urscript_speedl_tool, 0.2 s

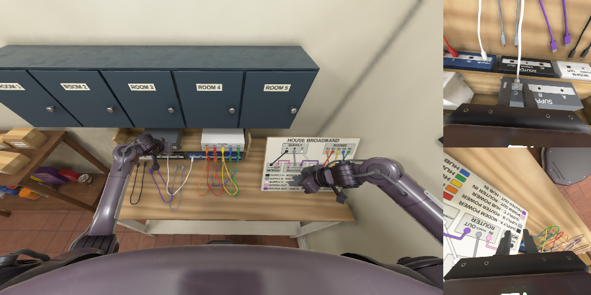R 308 586 274, -32 89 32, -71 0 -70, 25. L -280 611 461, 1 85 53, -100 1 1, 22. Base. Head 0 52. Camera 769, 0 79 61, 100 0 0

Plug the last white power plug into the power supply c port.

speedl(in_tool([0.002, 0.001, -0.002, 0.00, 0.00, 0.00]), a=5) # right
rq_move(197) # right
speedl(in_tool([0.073, 0.029, -0.093, 0.00, -0.39, 0.03]), a=5) # left
rq_move(197) # left
set_base([0.000, 0.000, 0.00])
set_head([0.00, 0.00])
